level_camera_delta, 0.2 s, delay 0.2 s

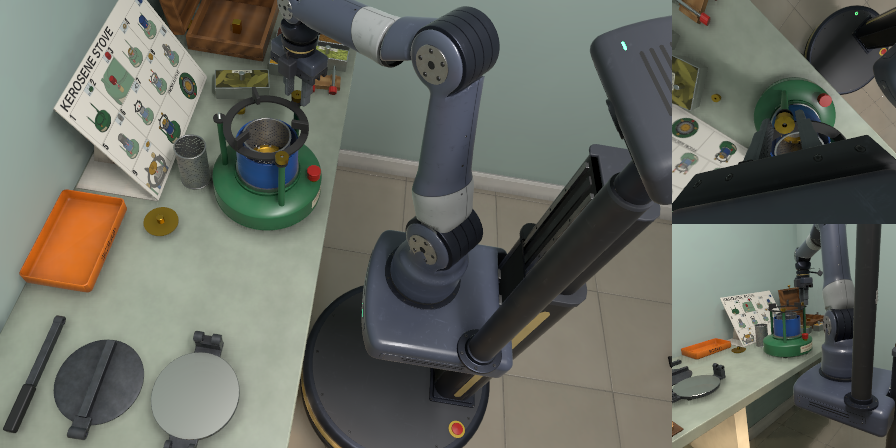R -8 799 835, 0 100 0, 77 0 -64, 35. Base. Camera 1035, 8 84 54, 100 -9 0

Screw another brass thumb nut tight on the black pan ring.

R500499500500440500492
